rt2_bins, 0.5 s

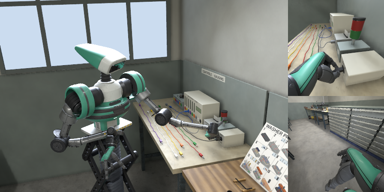R 275 -198 91, 60 0 -80, -1 -100 -1, 72, tips 15 -12 123, 15 106 124, 6 43 74, -10 40 66, -22 39 60. L 485 531 57, 23 54 -81, 91 -42 -3, 0, tips 14 -38 123, 16 -60 126, 7 -45 63, -10 -43 56, -22 -42 51. Base. Camera 1170 -859 850, -67 68 -30, 72 69 -5

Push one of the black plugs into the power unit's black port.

0 128 128 128 128 128 128 65 128 128 128 128 128 128 128 128 128 128 128 128 128 128 128 128 129 130 129 127 132 255 126 127 127 128 128 128 128 128 128 128 128 128 128 128 128 128 128 128
